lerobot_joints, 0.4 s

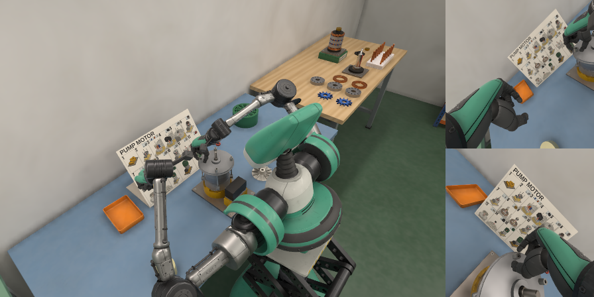R joints 139 24 -100 112 -96 74 -100, 478 42 207, 0 0 -100, 98 18 -1, 11, tips 15 28 125, 15 66 125, 6 43 74, -10 40 66, -22 40 59. L joints 87 90 -21 122 103 -100 27, 382 329 331, -1 0 -100, -99 17 1, 14, tips 15 -27 124, 15 -68 126, 6 -44 74, -10 -40 66, -21 -40 59. Torso joints 149. Base. Camera -197 633 1056, 51 -55 -66, -75 -66 -3
{"right_j1.pos": 138.9, "right_j2.pos": 24.0, "right_j3.pos": -100.3, "right_j4.pos": 112.1, "right_j5.pos": -95.7, "right_j6.pos": 74.3, "right_j7.pos": -99.8, "right_grip.pos": 12, "right_thumb_x.pos": 14.8, "right_thumb_y.pos": 28.1, "right_thumb_z.pos": 124.6, "right_index_x.pos": 15.5, "right_index_y.pos": 65.7, "right_index_z.pos": 125.3, "right_middle_x.pos": 6.1, "right_middle_y.pos": 43.1, "right_middle_z.pos": 74.2, "right_ring_x.pos": -10.0, "right_ring_y.pos": 40.2, "right_ring_z.pos": 65.9, "right_little_x.pos": -21.8, "right_little_y.pos": 39.5, "right_little_z.pos": 59.2, "left_j1.pos": 87.2, "left_j2.pos": 89.6, "left_j3.pos": -21.1, "left_j4.pos": 122.3, "left_j5.pos": 103.2, "left_j6.pos": -99.7, "left_j7.pos": 26.6, "left_grip.pos": 15, "left_thumb_x.pos": 14.8, "left_thumb_y.pos": -26.6, "left_thumb_z.pos": 124.3, "left_index_x.pos": 15.0, "left_index_y.pos": -67.8, "left_index_z.pos": 125.8, "left_middle_x.pos": 6.4, "left_middle_y.pos": -43.7, "left_middle_z.pos": 74.1, "left_ring_x.pos": -9.7, "left_ring_y.pos": -39.9, "left_ring_z.pos": 65.9, "left_little_x.pos": -21.0, "left_little_y.pos": -39.5, "left_little_z.pos": 59.3, "t1.pos": 148.9, "forward.pos": 0.0, "left.pos": 0.0, "turn_left.pos": 0.0}

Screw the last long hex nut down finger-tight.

{"right_j1.pos": 138.9, "right_j2.pos": 24.0, "right_j3.pos": -100.3, "right_j4.pos": 112.1, "right_j5.pos": -95.7, "right_j6.pos": 74.3, "right_j7.pos": -99.8, "right_grip.pos": 0, "right_thumb_x.pos": 14.9, "right_thumb_y.pos": 37.5, "right_thumb_z.pos": 124.5, "right_index_x.pos": 15.5, "right_index_y.pos": 58.7, "right_index_z.pos": 125.4, "right_middle_x.pos": 5.7, "right_middle_y.pos": 43.4, "right_middle_z.pos": 74.0, "right_ring_x.pos": -10.0, "right_ring_y.pos": 40.2, "right_ring_z.pos": 66.0, "right_little_x.pos": -21.1, "right_little_y.pos": 39.6, "right_little_z.pos": 58.3, "left_j1.pos": 87.2, "left_j2.pos": 89.6, "left_j3.pos": -21.0, "left_j4.pos": 122.4, "left_j5.pos": 103.2, "left_j6.pos": -99.7, "left_j7.pos": 26.7, "left_grip.pos": 15, "left_thumb_x.pos": 14.6, "left_thumb_y.pos": -26.4, "left_thumb_z.pos": 124.3, "left_index_x.pos": 14.8, "left_index_y.pos": -67.4, "left_index_z.pos": 125.7, "left_middle_x.pos": 6.4, "left_middle_y.pos": -43.8, "left_middle_z.pos": 73.6, "left_ring_x.pos": -9.7, "left_ring_y.pos": -39.8, "left_ring_z.pos": 65.8, "left_little_x.pos": -20.8, "left_little_y.pos": -39.5, "left_little_z.pos": 59.3, "t1.pos": 148.9, "forward.pos": -0.1, "left.pos": 0.0, "turn_left.pos": 0.0}
